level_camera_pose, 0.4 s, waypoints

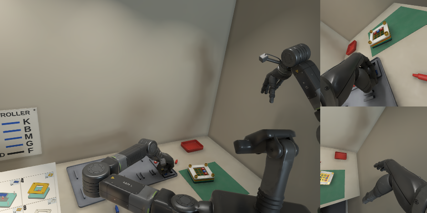R 499 305 945, 0 100 0, 14 0 99, 96, tips 15 -12 123, 21 106 124, 4 106 125, -13 107 122, -28 104 102. L 108 782 964, 5 100 4, -82 7 -57, 0, tips 18 -38 105, 19 -53 107, 7 -45 64, -10 -42 57, -22 -41 52. Base. Camera 1599, 4 39 92, 99 -10 0
R625576486500600500514500599096t500500500i500500500m500500500r500500500l500500500 L527696491505600504418507443000t500500500i500500500m500500500r500500500l500500500 B500500500

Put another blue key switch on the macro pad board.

L529691491506600504417507445000t501498499i500503499
